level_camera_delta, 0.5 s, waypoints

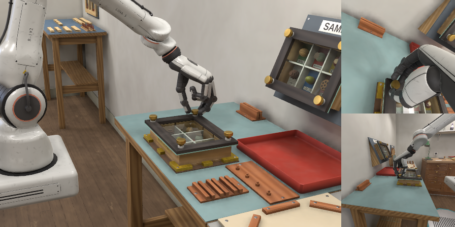R 86 462 1365, 0 100 -1, 100 0 2, 21, tips 22 45 176, 34 88 178, 9 88 178, -14 57 94, -31 55 85. Base. Camera 555, 0 33 94, 100 -1 0

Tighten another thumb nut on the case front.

R500500502500565500480t502521494i498488496m499490496r500500496l501501496 B500500500
